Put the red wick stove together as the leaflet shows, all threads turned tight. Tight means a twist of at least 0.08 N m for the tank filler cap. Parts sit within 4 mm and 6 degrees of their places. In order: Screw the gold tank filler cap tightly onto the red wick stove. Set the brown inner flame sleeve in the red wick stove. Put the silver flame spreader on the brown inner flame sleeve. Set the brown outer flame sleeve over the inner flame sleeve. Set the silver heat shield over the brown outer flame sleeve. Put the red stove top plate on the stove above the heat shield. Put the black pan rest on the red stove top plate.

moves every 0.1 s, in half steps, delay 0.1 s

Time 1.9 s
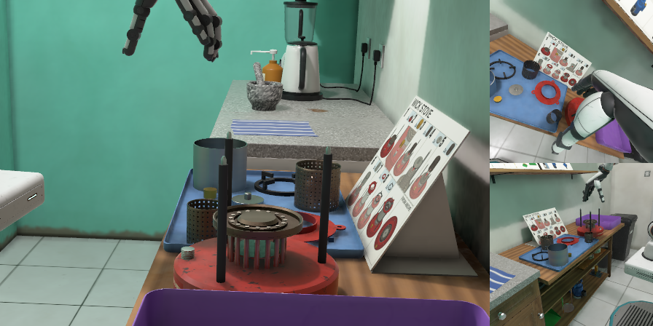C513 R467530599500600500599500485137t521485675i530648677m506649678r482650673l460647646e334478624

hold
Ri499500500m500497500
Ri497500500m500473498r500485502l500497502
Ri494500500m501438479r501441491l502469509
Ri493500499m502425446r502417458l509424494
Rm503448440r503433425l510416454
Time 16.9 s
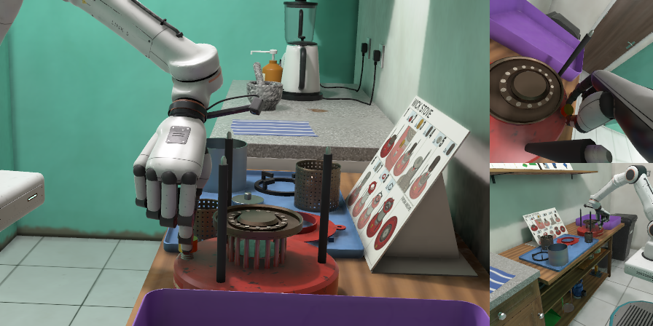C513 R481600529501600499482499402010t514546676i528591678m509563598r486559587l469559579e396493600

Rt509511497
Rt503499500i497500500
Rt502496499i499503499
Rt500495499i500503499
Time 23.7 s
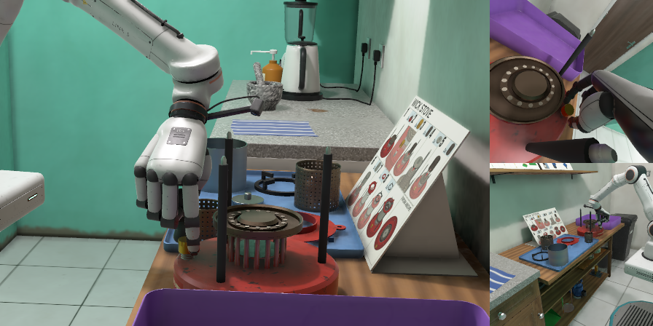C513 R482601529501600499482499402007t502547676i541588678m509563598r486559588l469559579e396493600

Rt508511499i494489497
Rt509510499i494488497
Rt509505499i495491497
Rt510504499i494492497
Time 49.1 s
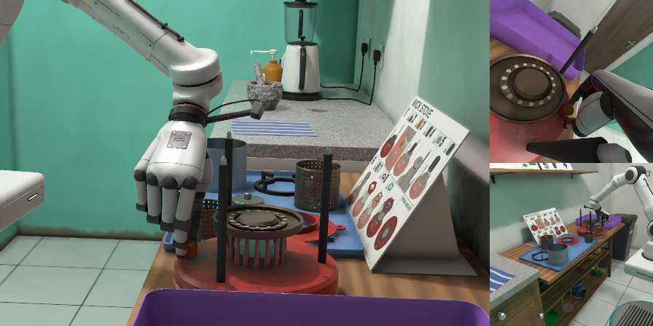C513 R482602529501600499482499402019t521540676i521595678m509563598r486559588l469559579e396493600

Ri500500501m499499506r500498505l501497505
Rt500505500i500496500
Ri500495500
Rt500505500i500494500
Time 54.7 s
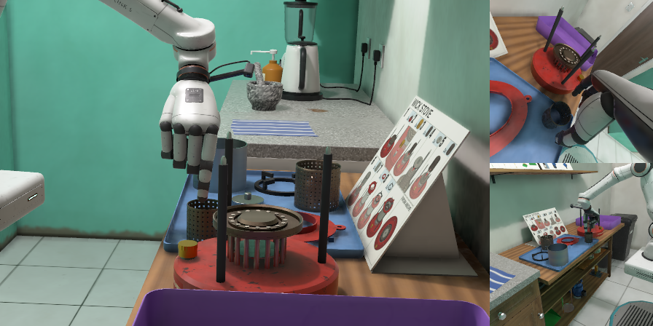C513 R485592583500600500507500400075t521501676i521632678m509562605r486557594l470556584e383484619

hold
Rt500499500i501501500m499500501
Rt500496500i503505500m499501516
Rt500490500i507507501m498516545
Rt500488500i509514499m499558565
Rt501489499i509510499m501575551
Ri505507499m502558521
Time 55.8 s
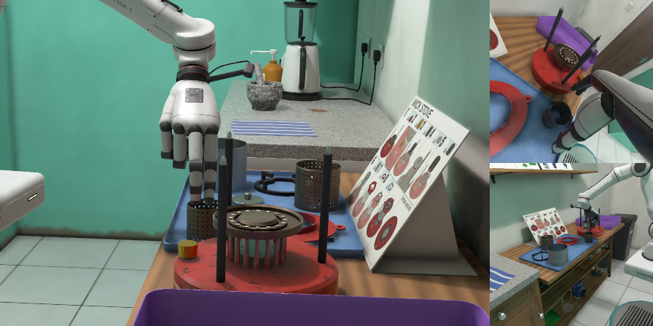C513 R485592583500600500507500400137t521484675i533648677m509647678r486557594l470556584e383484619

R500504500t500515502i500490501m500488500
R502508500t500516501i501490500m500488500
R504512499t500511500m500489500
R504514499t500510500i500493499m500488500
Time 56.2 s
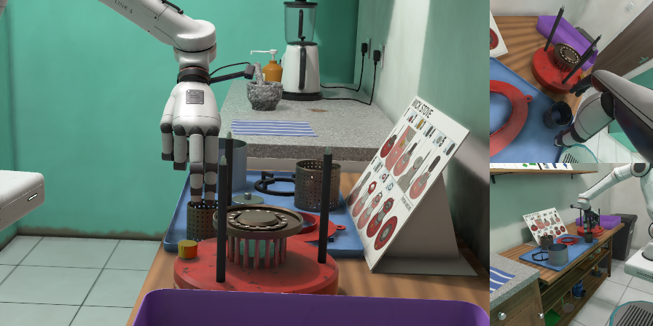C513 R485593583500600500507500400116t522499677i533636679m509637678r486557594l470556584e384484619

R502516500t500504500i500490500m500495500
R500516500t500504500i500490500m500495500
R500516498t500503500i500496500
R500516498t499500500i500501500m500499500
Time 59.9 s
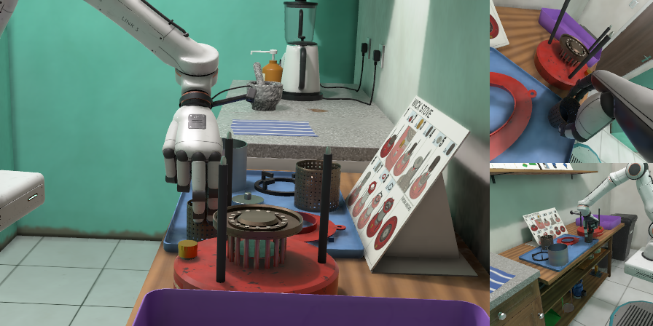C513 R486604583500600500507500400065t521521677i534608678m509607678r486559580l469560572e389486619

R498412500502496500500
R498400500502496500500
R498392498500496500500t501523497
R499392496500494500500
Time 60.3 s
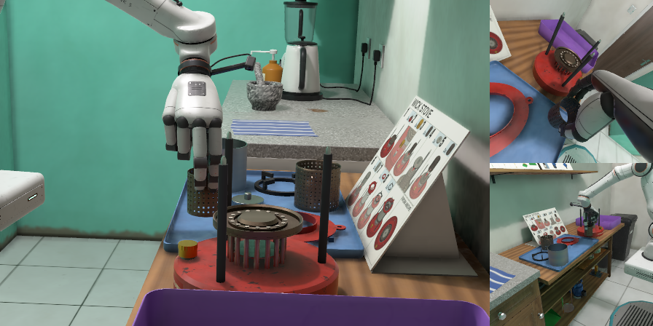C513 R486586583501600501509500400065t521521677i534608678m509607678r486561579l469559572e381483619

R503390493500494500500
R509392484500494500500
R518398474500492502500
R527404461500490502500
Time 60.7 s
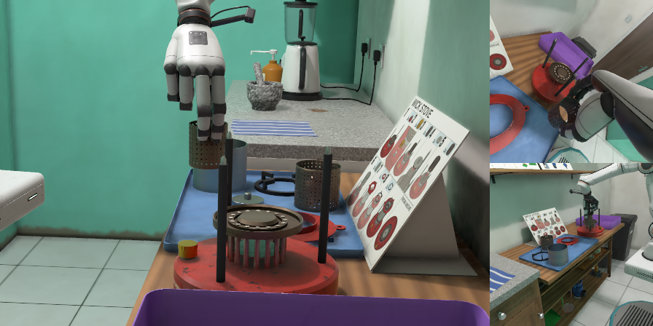C513 R487562581501600500514500401065t521521677i534608678m509607678r486561579l469559572e375481619

R536414451500488500500
R542422440500486498500
R549432432500484498500
R552446428500484498500
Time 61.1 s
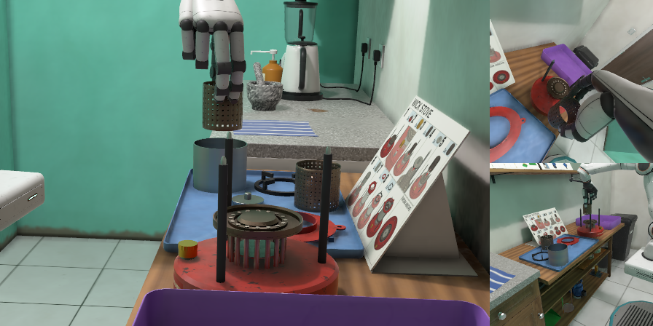C513 R495543571500600500522500403065t521521677i534608678m509607678r486561579l469559572e379482616

R555456419500482498500
R548480414500482498500
R538510408497482496500
R529542410497484496500
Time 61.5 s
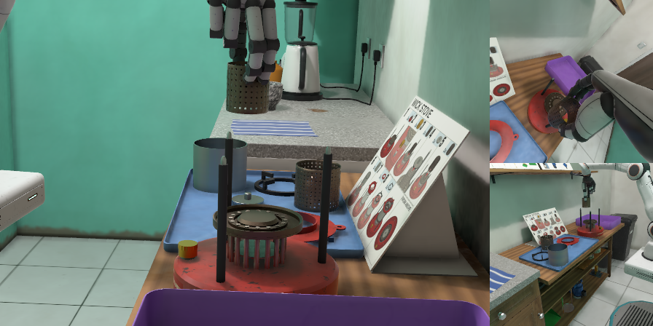C513 R506534554499600501535501406065t521521677i534608678m509607678r486561579l469559572e391488609

R515566422499486496500
R506582432499488496500
R502584441497490494500t502524496
R500584453497492496500
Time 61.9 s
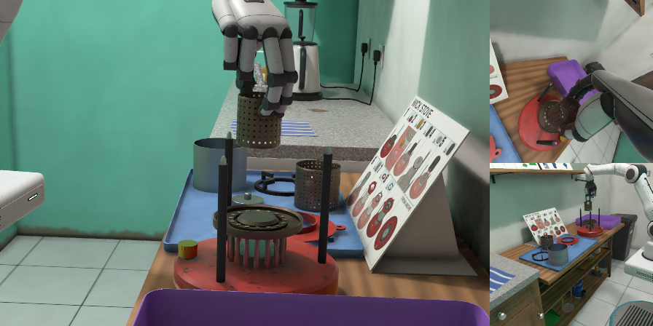C513 R510547536499600501546501411065t521521677i534608678m509607678r486561579l469559572e395492602

R499578470499494496500
R497568482
R497554494t502523497
R498536500498500498500
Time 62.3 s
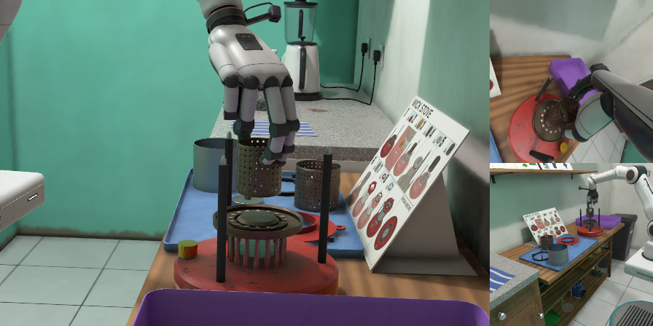C513 R510564528500600501550500414065t521521677i534608678m509607678r486561579l469559572e395493598

R498518502
R498506502
R498502502
hold
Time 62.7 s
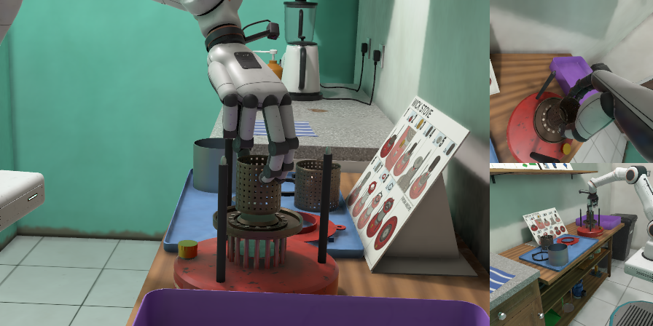C513 R510569528501600500550499414065t521521677i534608678m509607678r486561579l469559572e395493598

hold
R498498500
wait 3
R498502500
R500506500
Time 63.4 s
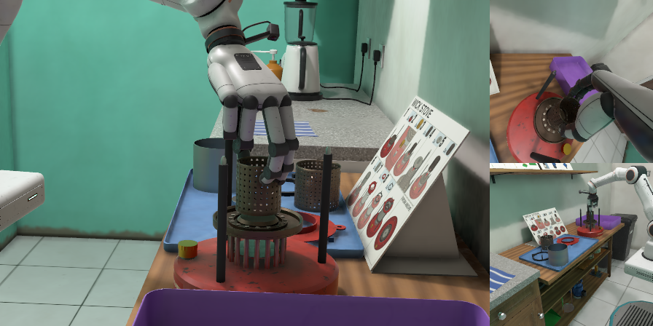C513 R510570528501600500550499414065t521521677i534608678m509607678r486561579l469559572e395493598

R500508500
R498508500
R498508500
R498508500
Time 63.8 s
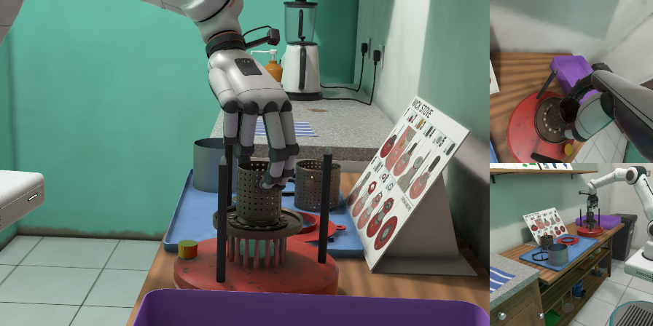C513 R510572528501600500550499414065t521521677i534608678m509607678r486561579l469559572e396493598

R498510500
R496510501
R498510500
R498508500
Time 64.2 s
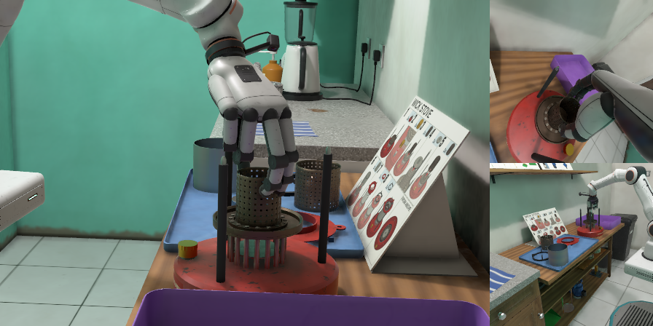C513 R510575528501600500550499414065t521521677i534608678m509607678r486561579l469559572e396494598

R498506502
R498498500
Rt503524496
R498498500
hold
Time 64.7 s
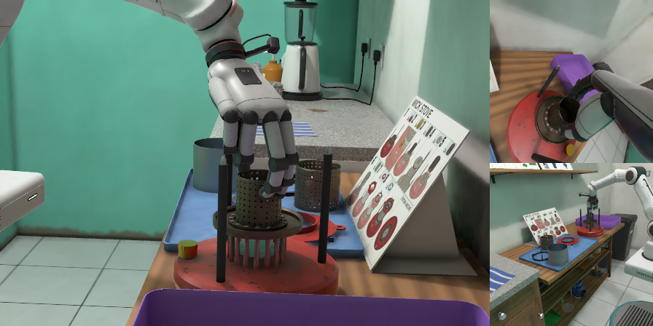C513 R510575528501600500550500414065t522521677i534608678m509607678r486561579l469559572e396494598

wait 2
Rt502521497i498489499m499490498
R498498502t501509499i499495499m500495499
Rt500499500i501500500m501500500
Ri501501500m500501500
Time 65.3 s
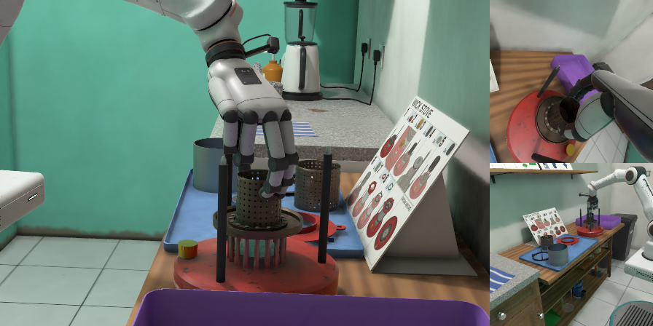C513 R510575528501600500550499414066t522520677i534609678m509607678r486561579l469559572e396494598

Rt500499500i500502500m500502500
Rt500499500i500502500m500502500
Rt500497500i500504500m500504500
Rt499492500i500509500m500510500r500498506l501498505
Rt499494500m500510500r500498505l500498504
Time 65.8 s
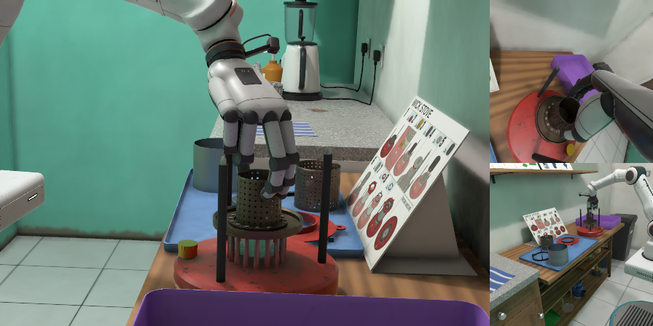C513 R510575528501600500550499414075t522517677i534613678m509612678r486561580l469559572e396494598

Rt499497500i499505500m500506500r500497509l501497508
Rl501499505
Rt500501500r500499506l501500504
Rl501500502
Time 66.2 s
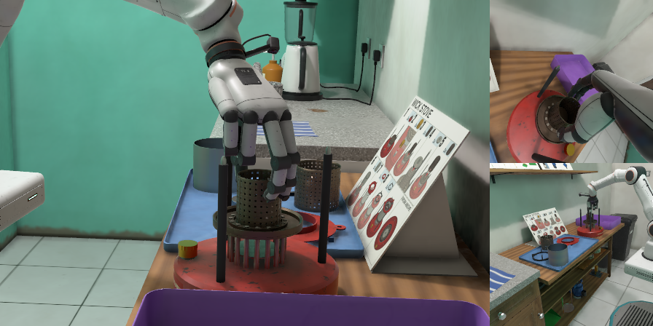C513 R510575528501600500550499414087t521512677i534620678m509620678r486557589l469556581e396494598

Rr500500503l500500502
Rl500500502
Rt500501500i500499500m500499500r500500502l501499502
R498480500t500507500i500493500m500493500l501499502
R498454502t500512500i500488500m500488500
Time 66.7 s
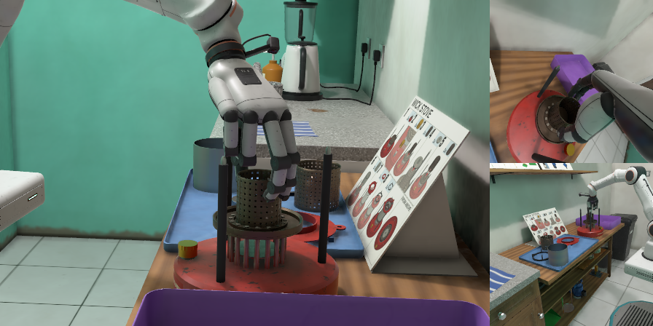C513 R510575528500600500550499414085t521513677i533619678m509619678r486557594l470556584e396494598

R501446528500496500500t500512500i500488500m500488500
R506456566500492500500t500510500i500488500m500488500
R513468593500490500500t500509500i500488500m499500500
R513480605502488502500t500509500i500488500m500501500
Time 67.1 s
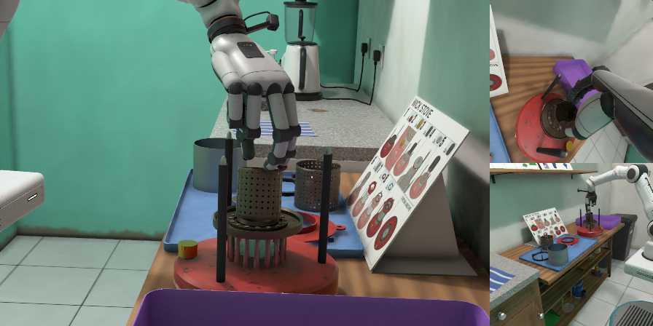C513 R512564536501600499553498415056t521528677i533603678m509606678r486557594l470555585e394491601

R513486607502488502500t500510500i500494500
R513480605502488500500t500501500i500499500m500498500
R511482608502486500500t500506498i500496499m500492499r500500498l500500498
R509488606502486502500t501516495i499489497m500486497r500500496l501500496
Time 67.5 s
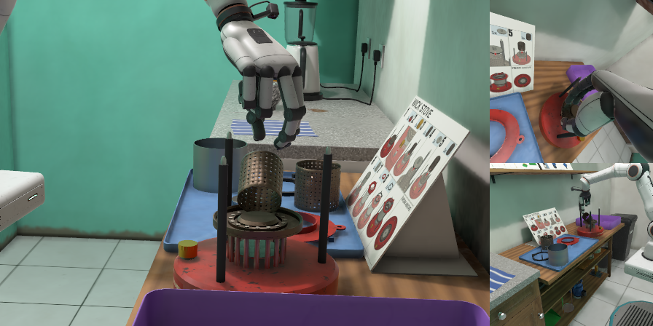C513 R516561560501600499561499421044t521536677i534595678m509607678r486557594l470555585e391488609

R505498607502488502500t500502500i500498500m500498500r500500501l500500501
R503504607502488500500t500497502m500498501r500500502l500500502
R497514606502486500500t499495503m500498502
R494522603502486500500m500496500
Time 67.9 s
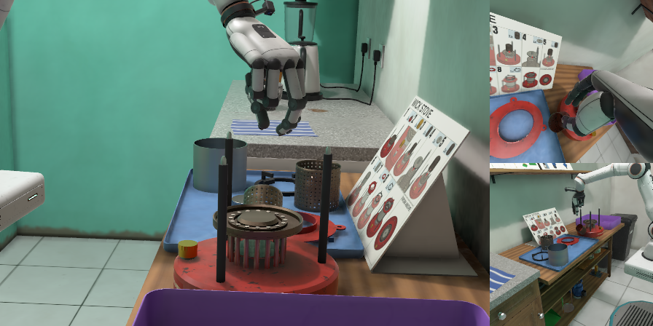C513 R517561583501600500568499427034t522540676i533591678m509599678r486557594l470555584e388486615

R489532599502486500500t500501500m500495500
R487540596502486502500m500496500
R482548591502488502500
R479552587502488500500
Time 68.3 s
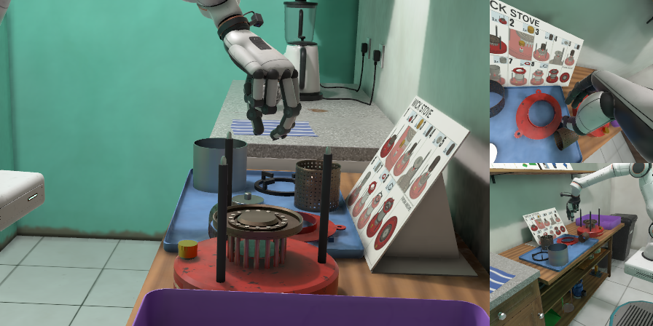C513 R516569605501600500575499434031t521541677i534592678m509593678r486557594l470555585e385484621

R477556587502488500500
R477558585502488500500
R477560585500488500500
R475558586502488500500
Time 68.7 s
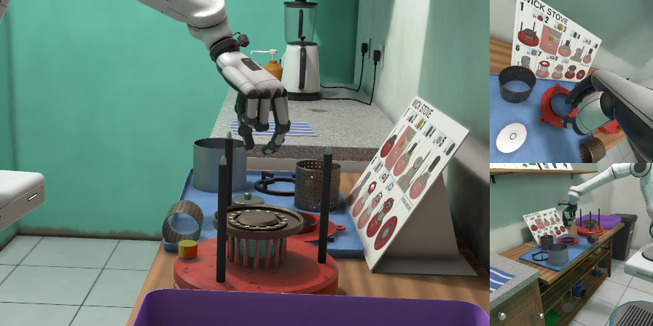C513 R511582624501600500581499441030t521541677i534592678m509593678r486557594l470555585e384484625

R476556583502488500500
R476556580502488500500
R478552571502490500500
R482546560502492500500
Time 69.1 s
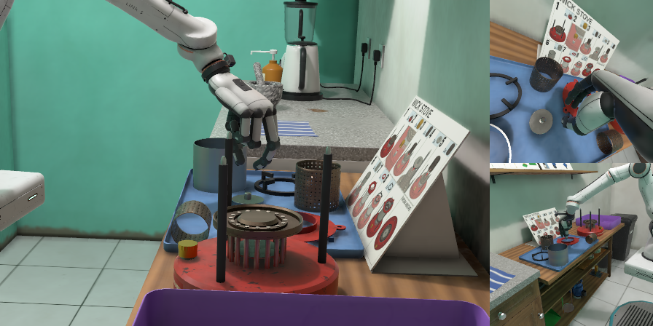C513 R507595643501600500586499449030t521541677i534592678m509593678r486557594l470555585e385485630

R487542541502494502500
R493536519
R497524505502498500500
R498510498
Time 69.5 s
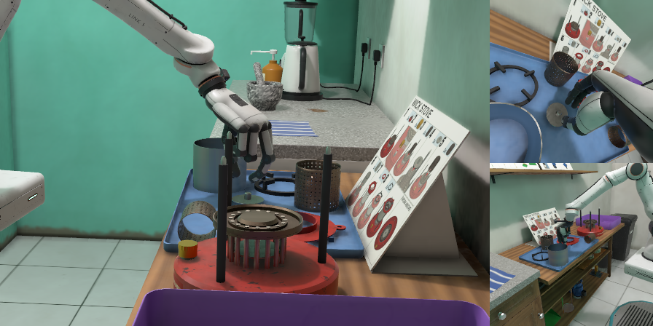C513 R505604651500600500588500452030t521541677i534592678m509593678r486557594l470555585e388487634

R498502498
R498500498
R498500498
hold
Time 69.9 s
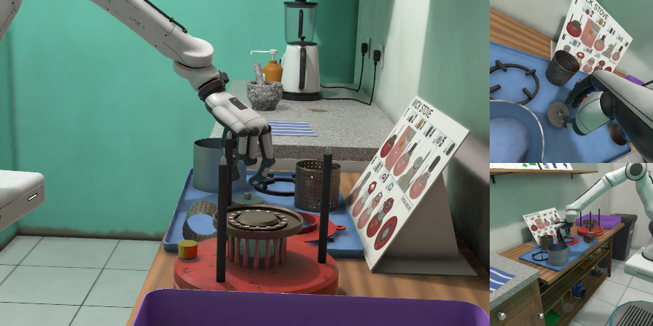C513 R505605651501600501588500452030t521541677i534592678m509593678r486557594l470555585e389487634

hold
hold
hold
hold
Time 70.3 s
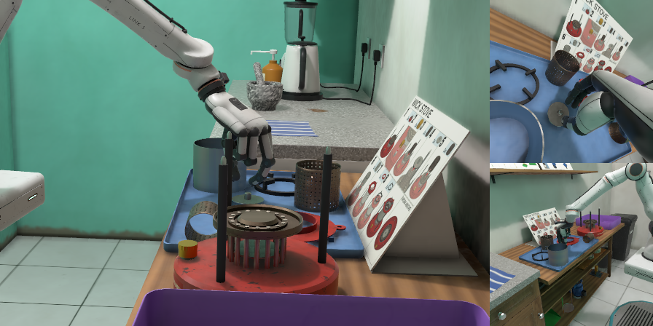C513 R505605651501600501588500452030t521541677i534592678m509593678r486557594l470555585e389487634

R497496496
hold
hold
hold
R494488489496498501500t500496500i500504500m500504500
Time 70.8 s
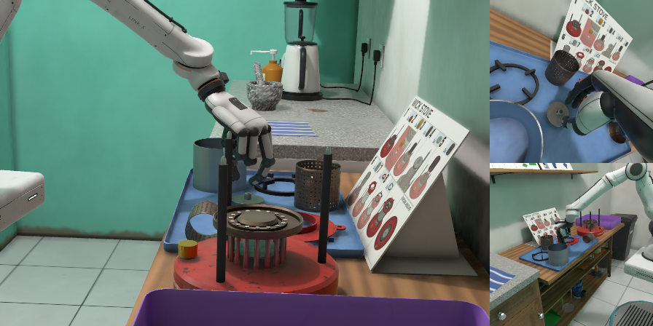C513 R505605650501600501588500452030t521541677i534592678m509593678r486557594l470555585e389487634

R490478477491494504500t500490500i500510500m500509500
R485478462483488507500t500485500i500515500m500514500
R481488449477486508500t500483500i500517500m500516500
R479492441475484509500t500483500i500517500m500517500
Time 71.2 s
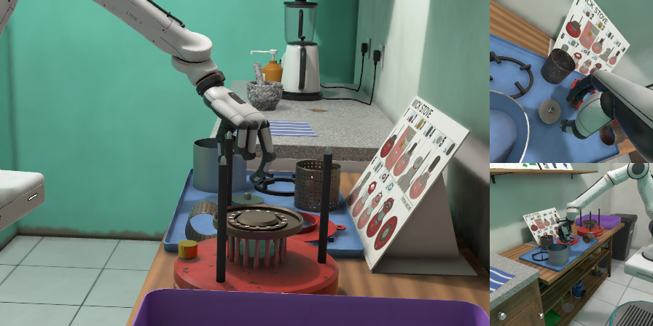C513 R503602644497600491591499458055t521528677i534605678m509605678r486557594l470555585e387486632

R479492439473484511500t500483500i500516500m500517500
R477492439473484511500t500488500i500511500
R475494439471482509500
R475492437471482507500
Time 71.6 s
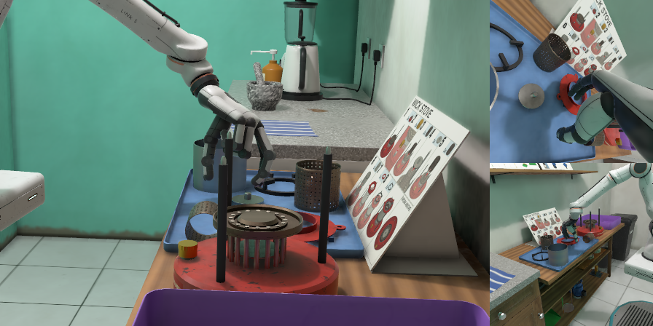C513 R498600630492595471595499470093t521509677i534624678m509624678r486557594l470555585e384485630

R475494437471484507500
R475494437470484505500
R475494439470482505500
R475494441472484505500
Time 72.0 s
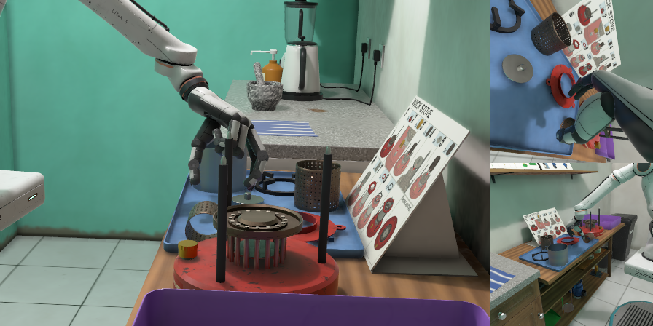C513 R492599615493586450599498483095t521508677i534624678m509624678r486557594l470555585e381483628

R476496445474486503500
R479496451476486502500
R482498456478488504500
R486500468484492503500
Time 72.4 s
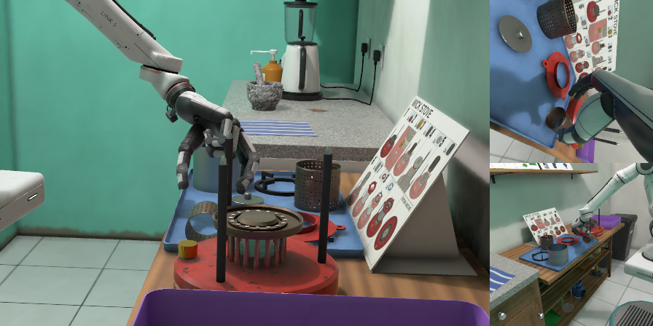C513 R488597603497576435600499495095t521508677i534624678m509624678r486557594l470555585e377481626

R490504479490494500500
R494504489
R497502492496500501500
hold
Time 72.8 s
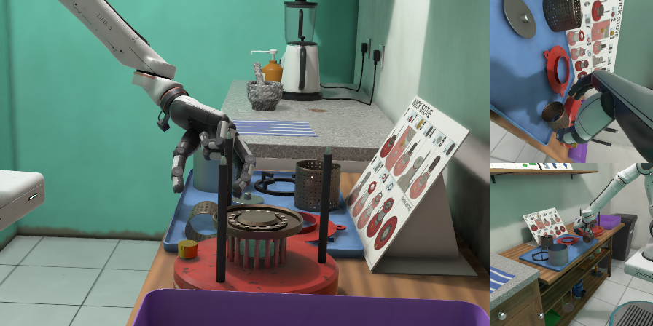C513 R487598599499571430600500499095t521508677i534624678m509624678r486557594l470555585e376481626

R498500498
hold
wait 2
R499506492500498500500
R497516482
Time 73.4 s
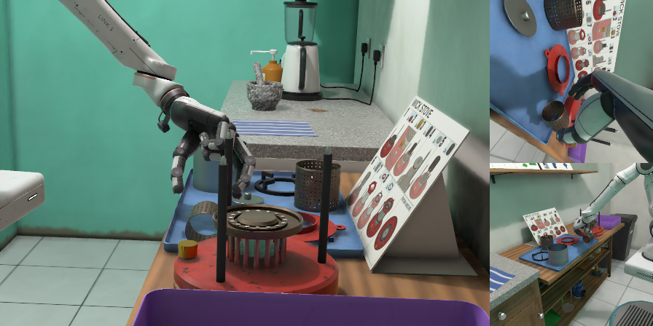C513 R486598599499570429600500499095t521508677i534624678m509624678r486557594l470555585e377481626

R497524474
R497528470
R498530468
R499528470502498498500
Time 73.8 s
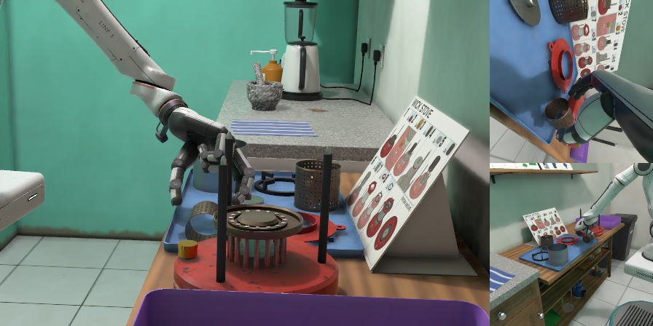C513 R486604593499570429600501499095t521508677i534624678m509624678r486557594l470555585e380482625

R499524472
R498522476
R497518482
R498512486
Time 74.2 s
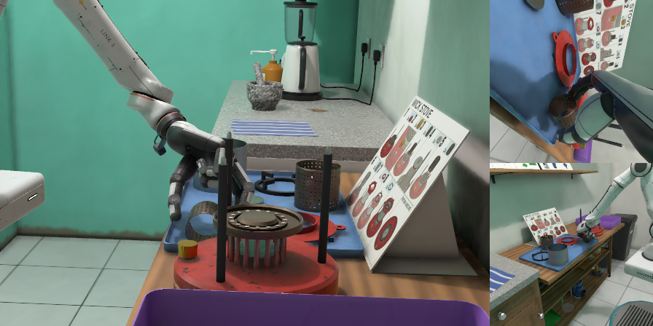C513 R486610588500571430600500500095t521508677i534624678m509624678r486557594l470555585e383484623

R498506490
R499502494500498500500
R498500498
hold
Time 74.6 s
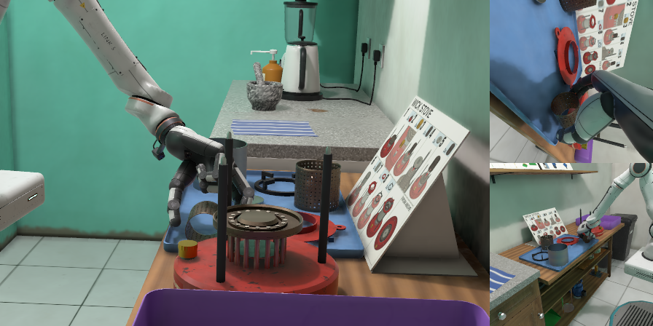C513 R486611586500571430600500501095t521508677i534624678m509624678r486557594l470555585e385484623

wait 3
Rt500506500i500495500m500494500
Rt500512500i500489500m500489500
Rt500512500i500488500m500488500
Rt500511500i500488500m500488500
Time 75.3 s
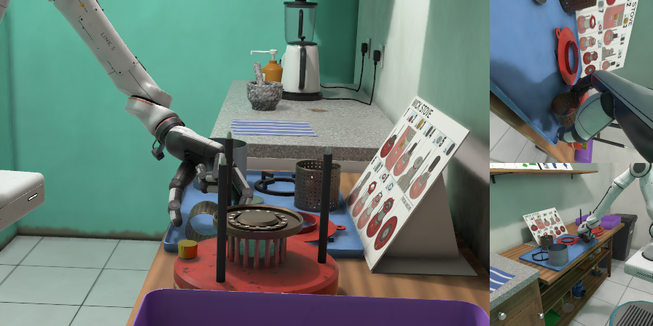C513 R486611586501571430600500501084t521514677i534619678m509618678r486557594l470555585e385484623

Rt500509500i500495500m500495500
Rt500498500i500499500m500499500
Rt501510498i499496499m500496498r500500498l501500498
Rt502521497i499490499m500490497r500500496l501501496
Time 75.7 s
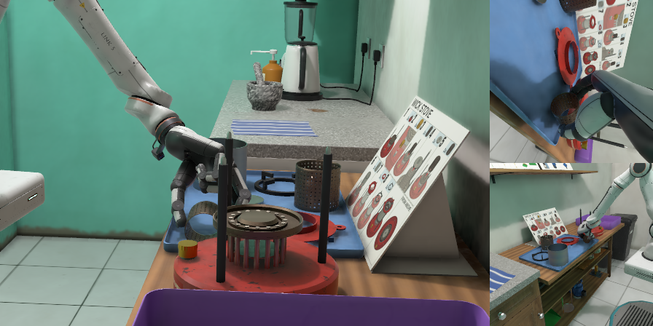C513 R486611586501571430600500501070t521520677i534611678m509611678r486557594l470555585e385484623

Rt502530495i499486498m499486496r500500496
Rr500500496l501501496
Rt502531494i499483497m499484496r500500496l501501497
Rr500500496l501501497
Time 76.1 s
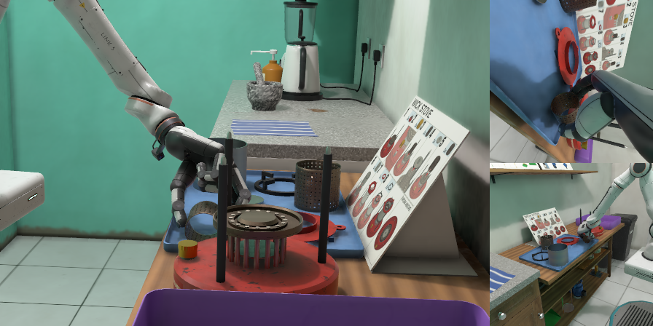C513 R486612586501571430600500501067t522522676i534610678m509609677r486557589l470556580e385484623

Rr500501496l500501497
hold
Ri498484498m500485497r499501496l500501497
R498490498
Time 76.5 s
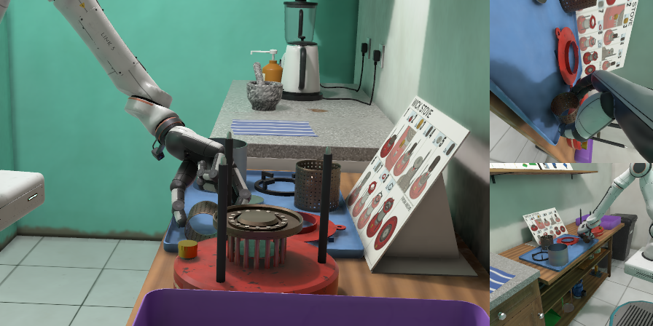C513 R486612586501571430600500501066t522522676i534610678m509609677r486558584l470558576e385484623

R498474498t501531494r499501497l500501497
R498458500504502499500
R501444504510504500500t501530495r500502498
R501450504519508503500
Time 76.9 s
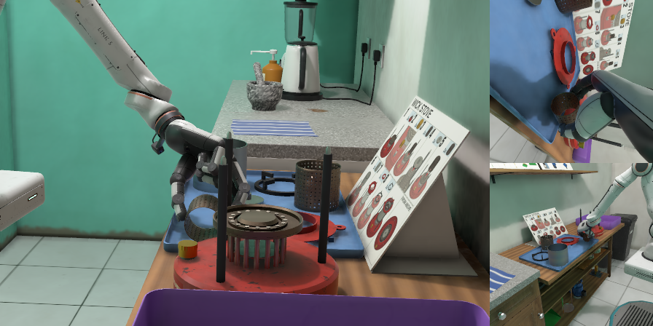C513 R486607586501572430600500500066t522522676i533610678m509609678r486558581l469559573e381483622

R499470506527510505500
R499488508534512506500t501528495i499486498m500486497r500502499
R502492510536514508500m500487497
R502492510536514506500t501527495
